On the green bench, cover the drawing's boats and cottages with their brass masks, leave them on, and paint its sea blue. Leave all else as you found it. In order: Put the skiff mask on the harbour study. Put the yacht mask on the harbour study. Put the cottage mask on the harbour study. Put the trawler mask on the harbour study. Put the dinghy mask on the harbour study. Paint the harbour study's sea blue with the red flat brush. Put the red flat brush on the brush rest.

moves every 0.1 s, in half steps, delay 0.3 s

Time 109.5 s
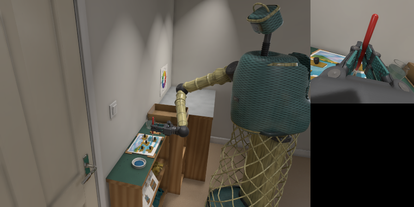C522 R500700623404500526526500596012e563657719

R510502535494502502500e523494527
R505500524
R499496511
R485494506
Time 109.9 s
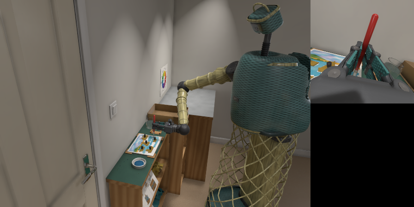C522 R502700631404499527526502596012e567654726

R475492507
R485500505
R499508498
R500508487502498499500
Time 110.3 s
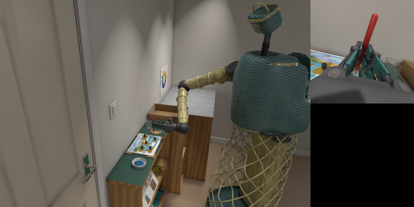C522 R500699634404500527527502596012e569652729

R495502476504500499500
R493502469
R489502464
R489502464
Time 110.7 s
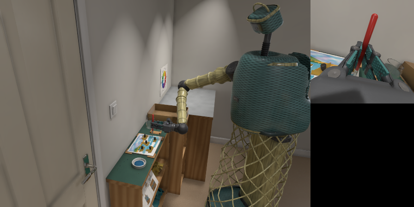C522 R499700632404499527527500596012e567653727

R491502463
R491502461
R489502462
R491502461501498498500e490518472
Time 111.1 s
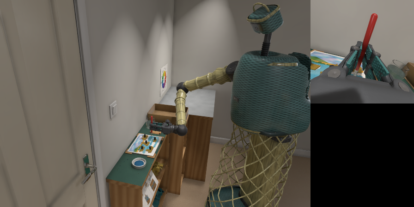C522 R497700626404500527527500596012e565655722

R492502465505498496500
R495502476
R496502487500500500500
hold
